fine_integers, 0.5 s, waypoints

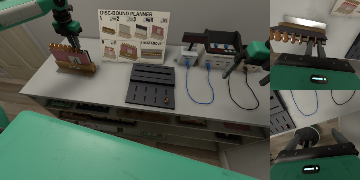R 486 -270 1011, 0 0 -100, 0 -100 0, 110. L 572 469 945, 0 0 -100, 8 -100 0, 17. Base. Camera 125 21 1326, 55 15 -82, 27 -96 0
48638,-27029,101143,31397,-2,-46,11000,57213,46914,94505,-31354,-1180,-43,1674,0,0,0

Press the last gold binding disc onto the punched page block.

48606,-27055,101188,31400,-5,-49,11000,55580,38568,94821,-31340,-1175,15,1674,-4,-4,0
